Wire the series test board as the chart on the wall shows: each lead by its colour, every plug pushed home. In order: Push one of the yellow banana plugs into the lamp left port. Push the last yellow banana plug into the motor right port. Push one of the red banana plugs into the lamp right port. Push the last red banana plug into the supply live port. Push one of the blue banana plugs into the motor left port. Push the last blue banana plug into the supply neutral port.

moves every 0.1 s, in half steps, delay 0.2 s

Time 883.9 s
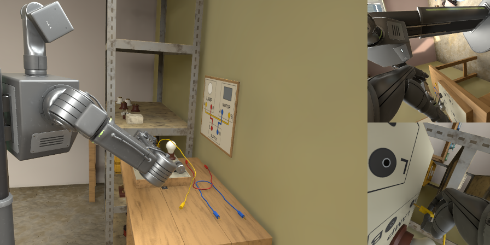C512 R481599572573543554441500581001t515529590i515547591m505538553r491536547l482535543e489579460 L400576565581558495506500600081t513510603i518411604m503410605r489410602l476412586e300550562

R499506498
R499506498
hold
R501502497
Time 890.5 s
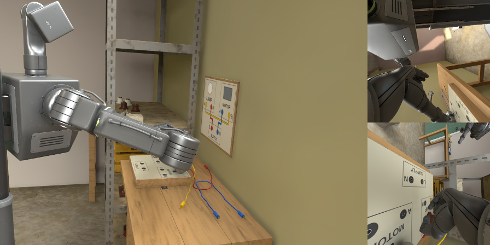C512 R489598536539581543425501566009t514525590i515555592m505536562r491534555l482533550e505554433 L419575541581557486506516598081t513510603i518411604m503410605r489410602l476412586e312559569

R554502387467476527500 L563496415484500501500
R553504388467476527500 L562496413484500501500
R553506388466476525500 L562496413484500501500
R553510388463476524500 L562498413483500499500
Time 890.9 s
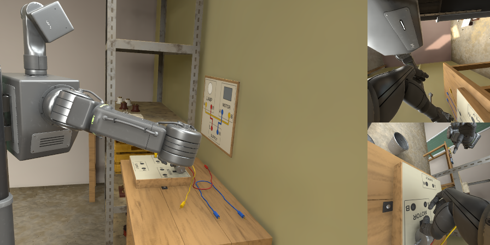C512 R497599518522593531417501556009t514525590i515555592m505536562r491534555l482533550e505546421 L430574527581556480506525597081t513510603i518411604m503410605r489410602l476412586e326571571

R555516388461476521500 L563498415483500499500
R555522388460476519500 L562500416484500501500
R553528395463478517500e504486507 L558502421486500500500
R546532407468480514500e508482516 L550504428487500499500
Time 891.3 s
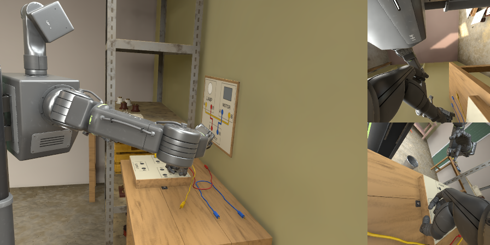C512 R506601500507599514410500544009t514525590i515555592m505536562r491534555l482533550e504545417 L440574514580554475506534594081t513510603i518411604m503410605r489410602l476412586e341581569

R536534428473484511500e509478521 L540508442490500499500
R524532450481488508500e509486525 L529510457493500500500
R514526471488494503500e507486517 L516510473
R506516487 L507506486497500499500
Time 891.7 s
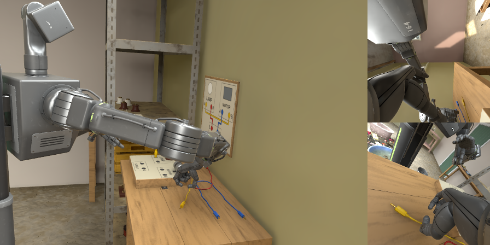C512 R513607485499600497406499534009t514525590i515555592m505536562r491534555l482533550e505543418 L449575503580553472506540591081t513510603i518411604m503410605r489410602l476412586e353588564

L501502494
hold
hold
hold
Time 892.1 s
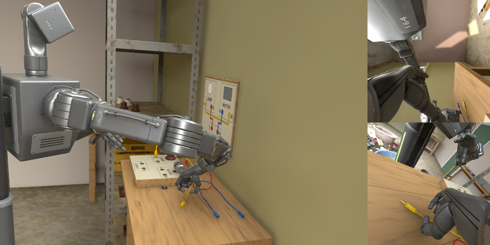C512 R515609482498600494406500533009t514525590i515555592m505536562r491534555l482533550e506541420 L451576500580552471506542591081t513510603i518411604m503410605r489410602l476412586e356590562

hold
hold
R494498502 L495500503
hold
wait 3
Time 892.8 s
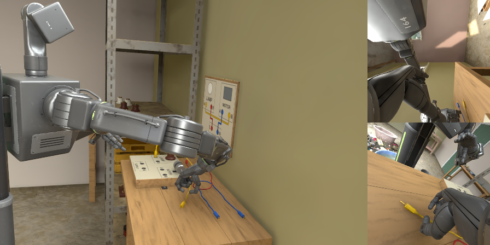C512 R514609483498600494406500533009t514525590i515555592m505536562r491534555l482533550e506541420 L450576501580552471506542591081t513510603i518411604m503410605r489410602l476412586e356590562

R498502497
R494506492
R491514482500498500500e498494494
R488522474e497492488 L497498499
R487528473e497496488
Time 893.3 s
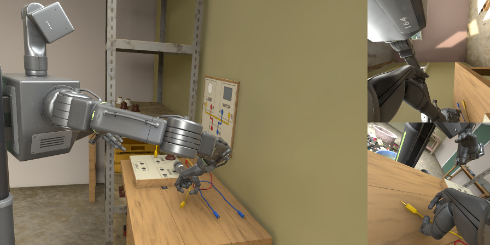C512 R514610482498600494406500533009t514525590i515555592m505536562r491534555l482533550e505541419 L450576501580552471506542591081t513510603i518411604m503410605r489410602l476412586e356590562

R487532473500498500500e496506491 Le501496504
R488530479
R492526484
R494520492
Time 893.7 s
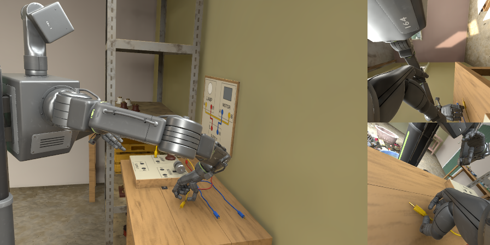C512 R513615478498600494405500532009t514525590i515555592m505536562r491534555l482533550e505541417 L450576501580552471506542591081t513510603i518411604m503410605r489410602l476412586e356590562

R495512496
R497506499
hold
hold
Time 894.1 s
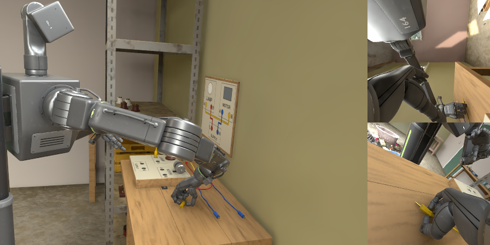C512 R512618476498600494405500531009t514525590i515555591m505536562r491534555l482533550e505542417 L450576501580552471506542591081t513510603i518411604m503410605r489410602l476412586e356590563

hold
Rt500504500i500496500
hold
Ri500496500
R497500499i500496501
Ri500498501
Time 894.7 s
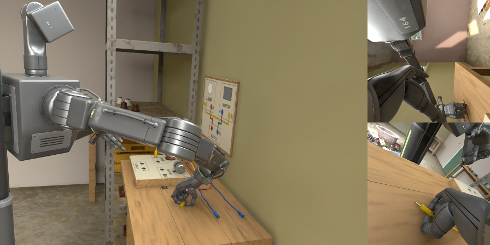C512 R512618476498600494405500531005t515527590i515552591m505536562r491534555l482533550e505542417 L450576501580552471506542591081t513510603i518411604m503410605r489410602l476412586e356590563

Rt500501499i500497499
Rt501511494i502489493m500500498r500500498l500500498
Rt503519488i504482487m500500497l501500498
Rt503520487i504482487r500500497
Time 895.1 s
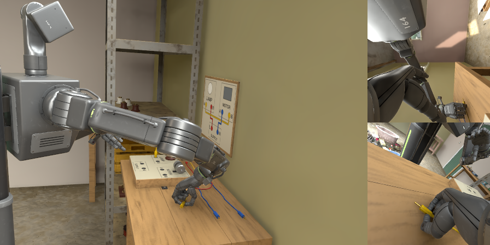C512 R512618476498600494405500531003t514528590i515550592m506536562r491534555l482533550e505542417 L450576501580552471506542591081t513510603i518411604m503410605r489410602l476412586e356590563

Rt503521487i504481487m500500497l501501498
Rt503520488m500500497r500500498
Rr500500498l500500498
Rm500500497r500500498l500500498
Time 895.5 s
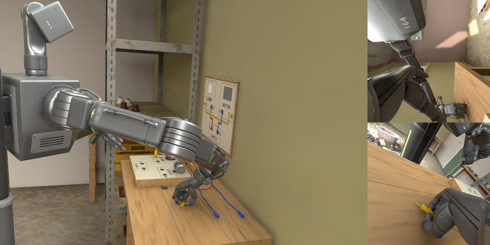C512 R512619476498600494405500531000t514530588i516548590m506536559r492534553l483533548e505542417 L450576501580552471506542591081t513510603i518411604m503410605r489410602l476412586e356590563

hold
R497498499t504518489i504482488m500500497r500500498l500500498
R497492499t503516491i503484490r500501498l500501498
R498482501t503515492i503485491m500501498
R496466505502500499500t503514492i503486491r500501498
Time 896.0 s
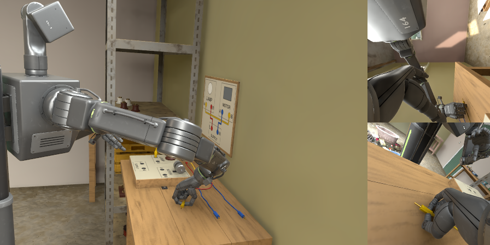C512 R512619476498600494405500531000t514530589i516548590m506536555r492533550l482533545e505542417 L450576501580552471506542591081t513510603i518411604m503410605r489410602l476412586e356590563

R494450509506502498500t503513493m500501499l500501499
R491432518514506496500i503487492r500501499
R487418531523508492500t502512494
R481418544532512486500r500501499
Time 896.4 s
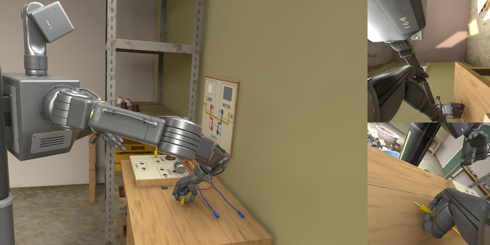C512 R512614477498600495405500532000t515530589i516548591m506537553r492535548l482534543e504541415 L450576501580552471506542591081t513510603i518411604m503410605r489410602l476412586e356590563

R477426552538514484500
R476438557541516482500
R476450557543518481500i503488493
R474460558543518478500
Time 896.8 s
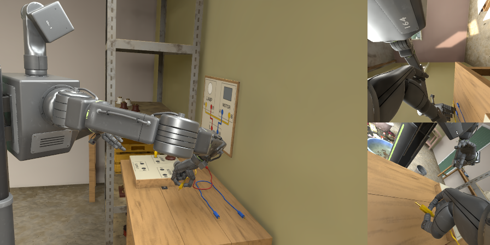C512 R510602483504599510407501537000t515530589i515548591m506538553r492536547l482535543e502537409 L450576501580552471506542591081t513510603i518411604m503410605r489410602l476412586e356590563

R474468558543518478500
R475474560542518477500
R475480560542516477500
R475484560541516475500
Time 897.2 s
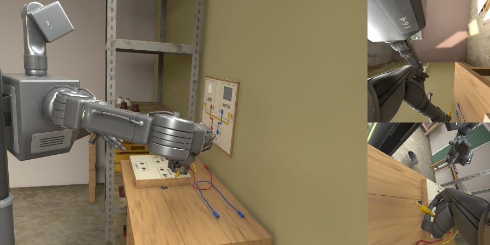C512 R506595493517593531411501546000t515530589i515548591m506538553r492536547l482535543e499536403 L450576501580552471506542591081t513510603i518411604m503410605r489410602l476412586e356590563

R475490560540518473500
R475494560540518473500
R474498558539518472500
R474502555537514473500
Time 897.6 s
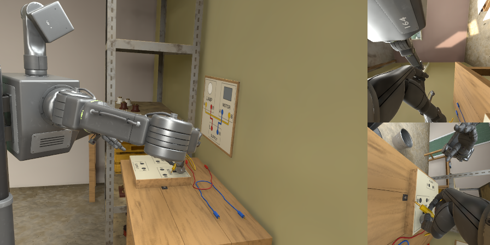C512 R503592504533581548416501555000t515530589i515548591m506538553r492536547l482535543e498536401 L450576501580552471506542591081t513510603i518411604m503410605r489410602l476412586e356590563

R472506552534512475500
R471508550532510476500
R472512548531510477500
R477518542527510479500
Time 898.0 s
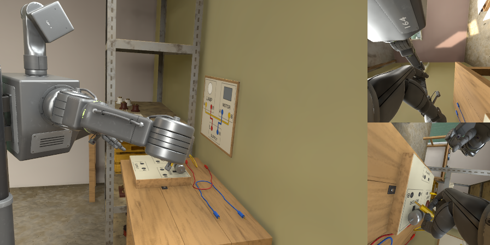C512 R501592513549564559422502563000t515530589i515548591m506538553r492536547l482535543e499539403 L450576501580552471506542591081t513510603i518411604m503410605r489410602l476412586e356590563

R484522534523510480500
R489526524516508484500
R493524514511506491500
R496520508506504494500t502511495i503488492
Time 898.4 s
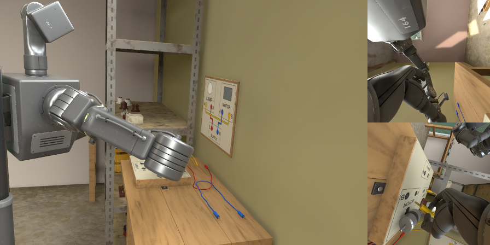C512 R497594520559549565426501567000t515530589i515548591m506538553r492536547l482535543e499551406 L450576501580552471506542591081t513510603i518411604m503410605r489410602l476412586e356590563

hold
hold
hold
hold
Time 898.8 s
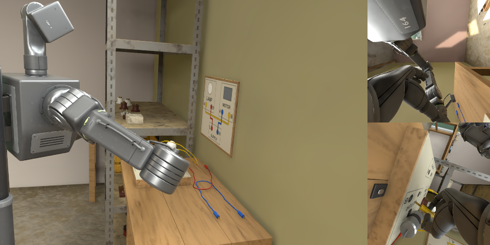C512 R497597522562543565428501569001t515530589i515548591m506538553r492536547l482535543e497558407 L450576501580552471506542591081t513510603i518411604m503410605r489410602l476412586e356590563

hold
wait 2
R494500499509500492500
R491502497516500484500
R488504493523500477500
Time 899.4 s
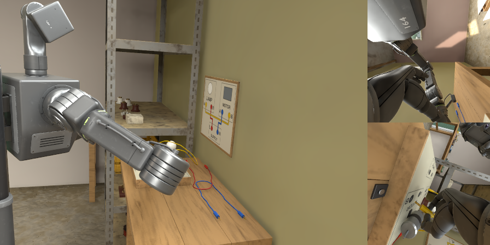C512 R497597522563542565428501569001t515529589i515548591m506538553r492536547l482535543e497558407 L450576501580552471506542591081t513510603i518411604m503410605r489410602l476412586e356590563

R487504492523500477500
R492502491518500483500
hold
hold
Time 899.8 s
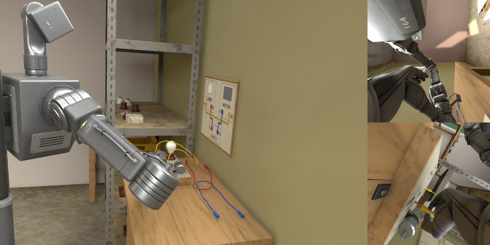C512 R495598522566528570427500569001t515529589i515548591m506538553r492536547l482535543e492566404 L450576501580552471506542591081t513510603i518411604m503410605r489410602l476412586e356590563

R498500501
hold
hold
hold
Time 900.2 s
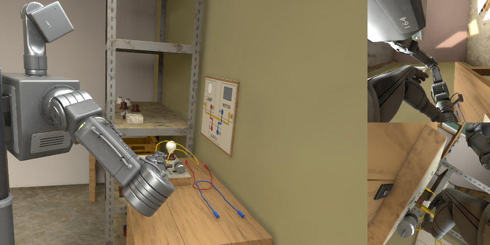C512 R495598521567524570428500569001t515529589i515548591m506538553r492536547l482535543e489569403 L450576501580552471506542591081t513510603i518411604m503410605r489410602l476412586e356590563

R497500499
R497504499
hold
R498506501
R498504501
R497506499
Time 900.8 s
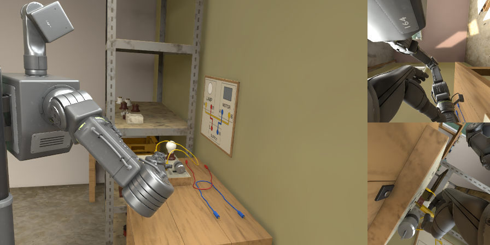C512 R495598521567524570428500569001t515529589i515548591m506538553r492536547l482535543e488570403 L450576501580552471506542591081t513510603i518411604m503410605r489410602l476412586e356590563

R497506499
hold
hold
hold
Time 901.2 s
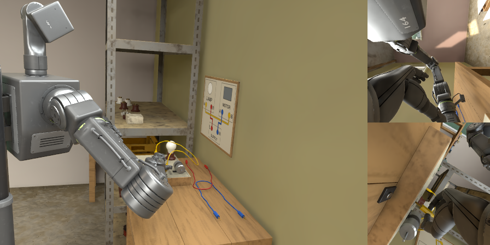C512 R495599522567524570428500569001t515529589i515548591m506538553r492536547l482535543e488571403 L450576501580552471506542591081t513510603i518411604m503410605r489410602l476412586e356590563

R497500499
hold
hold
R497498499495500503500t503518490i504483488
R496498498486500512500t503520488i504481486
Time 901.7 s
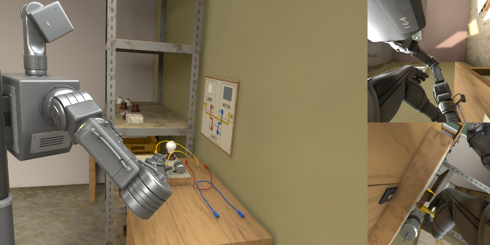C512 R495600522567524570428500569001t515529590i515548591m506538553r492536547l482535543e487571403 L450576501580552471506542591081t513510603i518411604m503410605r489410602l476412586e356590563

R497498495480500521500t504521487i505480485
R496500493476500526500t504521487
R496502491473500528500
R495502489470500527500
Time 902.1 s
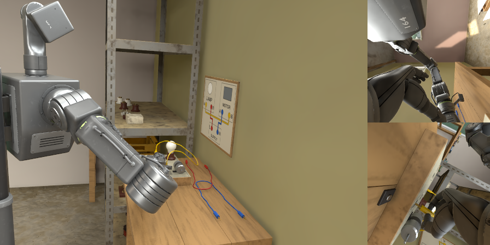C512 R495600522566531569427500569000t514530589i516547590m506538553r492536547l482535543e491566404 L450576501580552471506542591081t513510603i518411604m503410605r489410602l476412586e356590563

R495504489475500524500
R497508492
R498512494
R498514497497500502500
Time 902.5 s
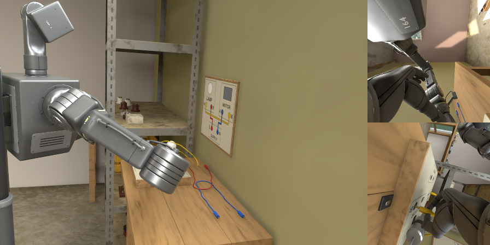C512 R494601520560550563428500569000t514530590i516548591m506538553r492536547l482535543e497556407 L450576501580552471506542591081t513510603i518411604m503410605r489410602l476412586e356590563

R498514497
R498516497
R499518496
R501520497
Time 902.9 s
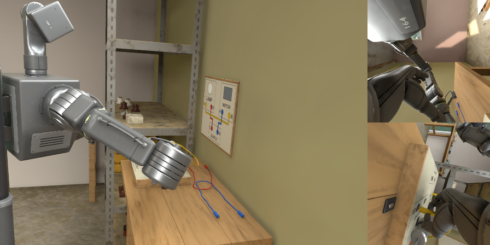C512 R494603520558554561428500569000t514530590i515548591m506538553r492536547l482535543e498555408 L450576501580552471506542591081t513510603i518411604m503410605r489410602l476412586e356590563

R501522497
R501518497t504521486i505479485
R501522497
R501524497
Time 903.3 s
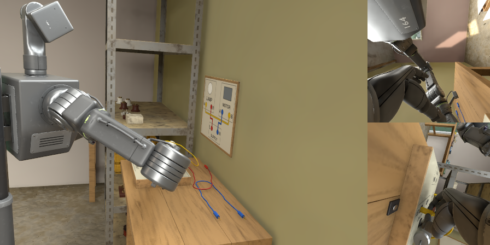C512 R494604520558554561427500569000t513530589i515548591m506538553r492536547l482535543e498556408 L450576501580552471506542591081t513510603i518411604m503410605r489410602l476412586e356590563

R502526499
R500498500500500500500
hold
hold
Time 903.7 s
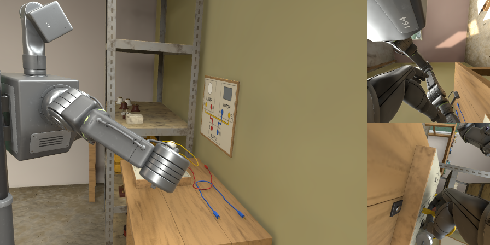C512 R494606519558554561427500569000t511531588i515548592m506538553r492536547l482535543e497557408 L450576501580552471506542591081t513510603i518411604m503410605r489410602l476412586e356590563

hold
hold
hold
R499496498499500498500t505521486i505478483
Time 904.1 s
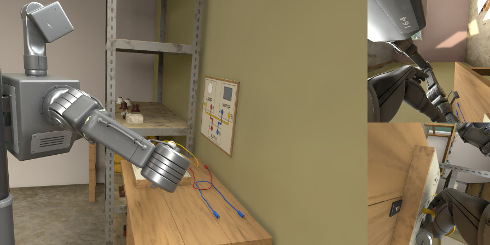C512 R494605519558554561427500569000t512531589i515548592m506538553r492536547l482535543e498557408 L450576501580552471506542591081t513510603i518411604m503410605r489410602l476412586e356590563

hold
hold
hold
hold
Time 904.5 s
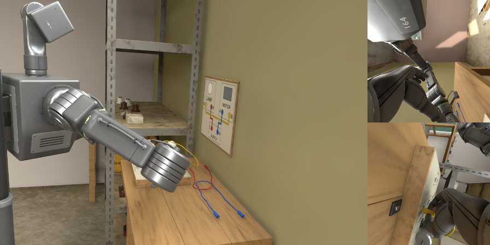C512 R494605519558554561428500569000t513531589i516548592m506538553r492536547l482535543e498557408 L450576501580552471506542591081t513510603i518411604m503410605r489410602l476412586e356590563

hold
hold
R497498499
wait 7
Rt504516491i504483489
Rt501505498i501494498
Rt500499500i500500501
Rt500499500i500501500
Rt500498500i500501499
Ri500502499
Rt500496500i500504499
hold
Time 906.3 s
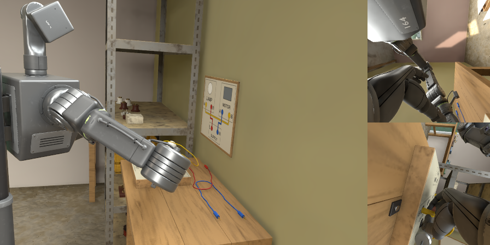C512 R494605519558554561427500569004t512528590i515551593m506538553r492536547l482535543e498557408 L450576501580552471506542591081t513510603i518411604m503410605r489410602l476412586e356590563

Rm500500501r500499501l500500501
Rt501499501m500499505r500498503
Rt502500501m500500505r500499505l500498504
Rm500500505l500499503
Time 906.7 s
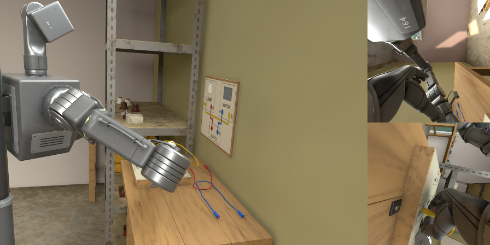C512 R494605519558554561427500569009t512525590i515554592m506538553r492535547l482535543e498557408 L450576501580552471506542591081t513510603i518411604m503410605r489410602l476412586e356590563

Ri499500500m500500505r500500502l501498505
Rr500501504
Rl501499503
R499494496m499500503r500500502
R501486490r500499502
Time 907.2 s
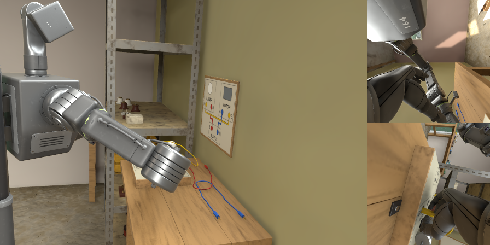C512 R494605519558554561427500569009t514525591i514554592m506537560r492534552l482533548e498557408 L450576501580552471506542591081t513510603i518411604m503410605r489410602l476412586e356590563

R500470478498502501500m499500503
R502456467498504504500m500500502
R513436448493508507500m501500500
R532424436489512512500m500500499
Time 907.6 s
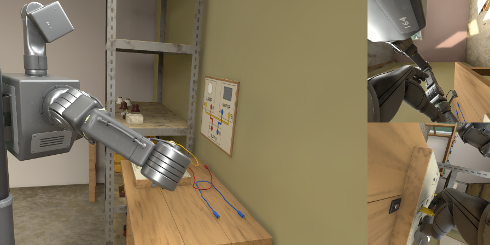C512 R494603518558554561428501569009t514525591i514555592m505536563r492534555l482532550e498555407 L450576501580552471506542591081t513510603i518411604m503410605r489410602l476412586e356590563

R554426433483518518500m500500499
R569438442479522523500
R578456455477524527500
R582472467478524532500
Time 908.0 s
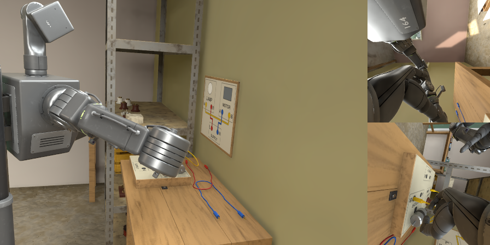C512 R499593509558561554432500573009t514525591i514555592m505536562r492534556l482532550e496543399 L450576501580552471506542591081t513510603i518411604m503410605r489410602l476412586e356590563

R584486478479526533500
R585498487479526533500
R585512494481526532500
R585526501483526533500
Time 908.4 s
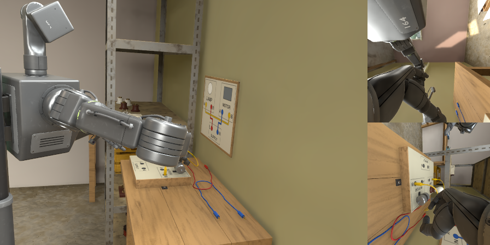C512 R513588502554575537442500582009t514525591i514555592m505536562r492534556l482532550e495537396 L450576501580552471506542591081t513510603i518411604m503410605r489410602l476412586e356590563

R585546508483526533500
R580560516485524532500
R563570523489520527500
R541572526492516520500
